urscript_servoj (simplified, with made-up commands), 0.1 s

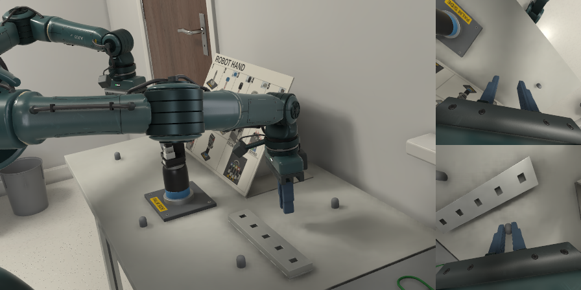R joints 89 43 -107 66 -84 73 -134, 565 -336 51, 1 -1 -100, 40 92 0, 15. L joints 105 37 -108 101 -80 79 -98, 461 151 153, 0 0 -100, -35 94 0, 40. Torso joints 316. Base. Camera -57 -1090 567, 50 79 -36, 82 -56 -10
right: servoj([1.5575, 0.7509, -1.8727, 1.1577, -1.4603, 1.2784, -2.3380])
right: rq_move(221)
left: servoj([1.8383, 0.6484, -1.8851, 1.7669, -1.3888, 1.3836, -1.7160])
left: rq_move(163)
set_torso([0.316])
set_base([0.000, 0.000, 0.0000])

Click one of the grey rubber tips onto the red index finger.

right: servoj([1.5703, 0.7559, -1.8727, 1.1808, -1.4618, 1.2881, -2.2947])
right: rq_move(232)
